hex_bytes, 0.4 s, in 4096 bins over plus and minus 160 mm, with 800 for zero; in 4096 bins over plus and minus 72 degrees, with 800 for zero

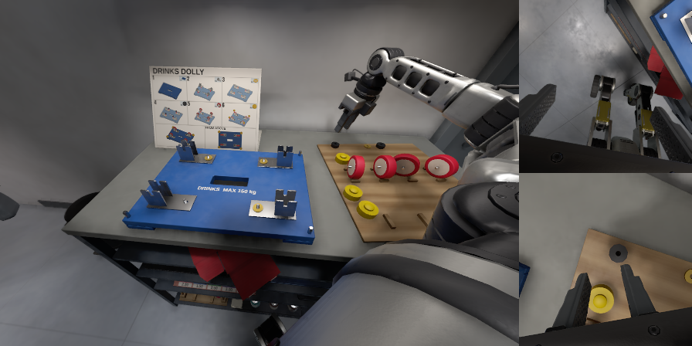R 295 287 566, -13 97 21, 85 0 53, 36. L -327 151 80, 0 100 0, 83 0 56, 110. Base. Head -34 42. Camera 1259, 0 67 74, 100 0 0

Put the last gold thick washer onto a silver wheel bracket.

621C658767E380B87EAC6800800800800800800000800800800800800
